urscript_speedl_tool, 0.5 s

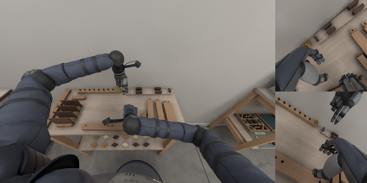R -69 522 279, -15 98 14, -3 -14 99, 57, tips 15 11 124, 21 83 125, 4 83 125, -12 84 122, -27 86 109. L -84 433 405, 0 87 -48, 1 -48 -87, 34, tips 15 -22 125, 24 -71 125, 6 -71 125, -10 -40 66, -21 -39 59. Base. Head 12 47. Camera 617, 0 73 68, 100 0 0

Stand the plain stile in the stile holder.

speedl(in_tool([0.139, -0.069, 0.081, 0.24, 0.04, 0.11]), a=5) # right
rq_move(103) # right
set_thumb([0.000, 0.000, 0.000]) # right
set_index([0.000, 0.000, 0.000]) # right
set_middle([0.000, 0.000, 0.000]) # right
set_ring([0.000, 0.000, 0.000]) # right
set_little([0.000, 0.000, 0.000]) # right
speedl(in_tool([0.000, 0.000, 0.000, 0.00, 0.00, 0.00]), a=5) # left
rq_move(165) # left
set_thumb([0.000, 0.000, 0.000]) # left
set_index([0.000, 0.000, 0.000]) # left
set_middle([0.000, 0.000, 0.000]) # left
set_ring([0.000, 0.000, 0.000]) # left
set_little([0.000, 0.000, 0.000]) # left
set_base([0.000, 0.000, 0.000])
set_head([0.00, 0.00])
